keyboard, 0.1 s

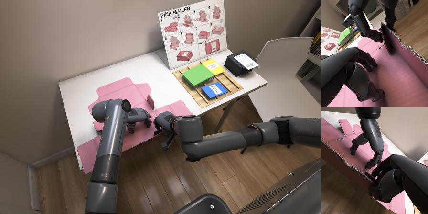R 8 658 352, -4 100 6, -55 -7 83, 16, tips 16 32 122, 25 67 124, 6 63 123, -14 66 121. L -95 702 395, 0 100 2, -85 1 -53, 57, tips 14 -9 123, 27 -82 125, 6 -82 125, -16 -83 121. Base. Camera 1501, 0 81 59, 100 0 0

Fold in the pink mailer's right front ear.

R> r13 w3 i1 q2 z42 thumb 1 -10 0 index 1 9 0 middle 0 4 0 ring 0 4 1 L> x2
